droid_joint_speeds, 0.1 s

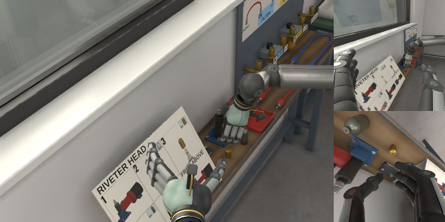R joints 7 13 -15 91 -37 -70 -65, 546 -167 108, 34 6 -94, -46 88 -11, 22, tips 0 -21 145, 23 20 147, 0 19 147, -23 19 147. L joints -19 57 29 104 -60 47 116, 464 334 484, 41 -91 -7, -90 -39 -21, 126, tips 0 76 145, 23 -74 147, 0 -74 147, -23 -74 147. Torso joints 924. Base. Camera 190 906 1127, 37 -69 -62, -91 -42 -8

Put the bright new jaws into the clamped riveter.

[0.66, -0.44, 0.45, -1.14, -0.55, 0.03, -0.51, 0.82, 0.000, 0.000, 0.000, 0.000, 0.000, 0.000, 0.000, 0.000, 0.000, 0.000, 0.000, 0.000, -0.01, 0.00, 0.00, 0.00, 0.00, 0.00, -0.01, 0.00, 0.000, 0.000, 0.000, 0.000, 0.000, 0.000, 0.000, 0.000, 0.000, 0.000, 0.000, 0.000, 0.004, 0.000, 0.000, 0.00]
